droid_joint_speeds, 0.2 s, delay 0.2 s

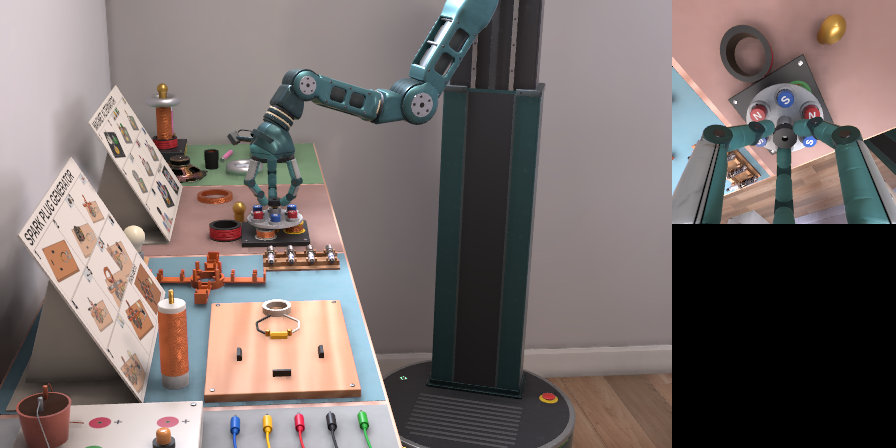R joints 51 26 83 8 -70 167, 413 -382 883, 0 0 -100, -79 62 0, 28, tips 0 -22 150, 18 11 150, -21 12 151. Torso joints 720. Base. Camera 2236 277 1470, -91 -26 -31, -28 96 1

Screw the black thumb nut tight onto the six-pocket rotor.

[0.21, 0.33, -0.57, 1.05, -0.78, -2.06, 0.92, 0.000, 0.000, 0.000, 0.000, 0.000, 0.000, 0.000, 0.000, 0.000, 0.000, 0.000, 0.000, 0.00]
